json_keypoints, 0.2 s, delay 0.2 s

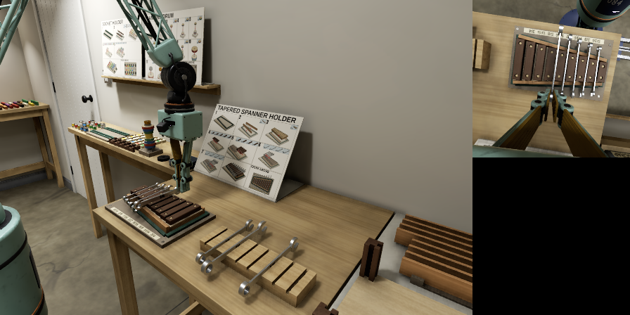R 545 -225 72, -5 -1 -100, -1 100 -1, 6. Base. Camera 13 -930 481, 70 62 -34, 66 -75 -1
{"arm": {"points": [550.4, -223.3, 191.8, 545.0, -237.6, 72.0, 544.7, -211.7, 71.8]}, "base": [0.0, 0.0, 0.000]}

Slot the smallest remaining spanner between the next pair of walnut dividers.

{"arm": {"points": [551.5, -224.2, 189.0, 544.9, -235.1, 69.3, 544.7, -215.1, 69.2]}, "base": [0.1, 0.1, 0.000]}
